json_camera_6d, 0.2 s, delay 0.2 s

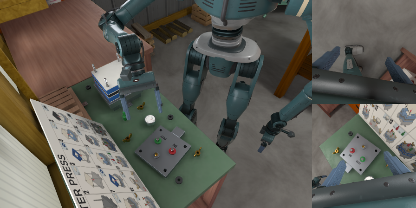R -38 26 656, 21 95 24, -98 22 -1, 92. L 594 212 1135, 7 65 76, -60 63 -48, 110. Camera 1533, -7 -65 -75
{"right": {"position": [-0.038, 0.026, 0.656], "rotation": [0.061, 0.233, -0.971, -0.976, 0.217, -0.009], "gripper": 0.092}, "left": {"position": [0.594, 0.212, 1.135], "rotation": [0.794, 0.426, -0.434, -0.604, 0.634, -0.483], "gripper": 0.110}}

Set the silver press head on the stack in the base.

{"right": {"position": [-0.001, 0.086, 0.622], "rotation": [-0.157, 0.420, -0.894, -0.950, 0.182, 0.253], "gripper": 0.092}, "left": {"position": [0.594, 0.212, 1.135], "rotation": [0.794, 0.427, -0.433, -0.604, 0.634, -0.483], "gripper": 0.110}}
